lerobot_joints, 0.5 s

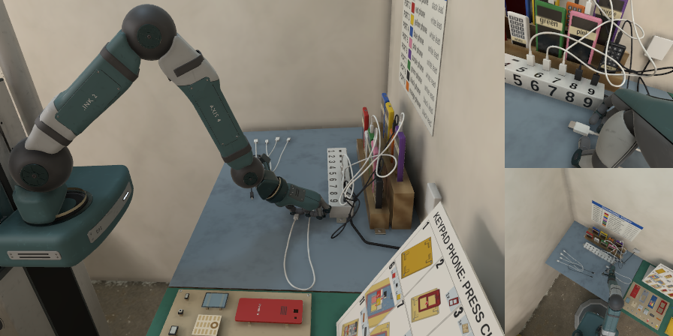R joints -20 44 117 -26 38, 576 218 -2, 8 43 -90, 98 -17 1, 14, tips 18 28 106, 16 70 109, 6 44 74. Torso joints 624. Base. Camera 612 -654 606, -17 87 -46, 99 13 -11
{"j1.pos": -19.7, "j2.pos": 44.4, "j3.pos": 117.3, "j4.pos": -25.8, "j5.pos": 38.3, "grip.pos": 14, "thumb_x.pos": 17.9, "thumb_y.pos": 28.2, "thumb_z.pos": 106.2, "index_x.pos": 16.5, "index_y.pos": 70.4, "index_z.pos": 109.2, "middle_x.pos": 6.5, "middle_y.pos": 43.8, "middle_z.pos": 73.9, "t1.pos": 623.5, "forward.pos": 0.0, "left.pos": 0.0, "turn_left.pos": 0.0}

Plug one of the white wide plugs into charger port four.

{"j1.pos": -20.8, "j2.pos": 45.1, "j3.pos": 115.7, "j4.pos": -24.4, "j5.pos": 37.4, "grip.pos": 8, "thumb_x.pos": 17.5, "thumb_y.pos": 30.6, "thumb_z.pos": 106.4, "index_x.pos": 17.7, "index_y.pos": 63.0, "index_z.pos": 108.0, "middle_x.pos": 6.6, "middle_y.pos": 43.7, "middle_z.pos": 73.5, "t1.pos": 623.4, "forward.pos": -0.1, "left.pos": 0.0, "turn_left.pos": 0.0}
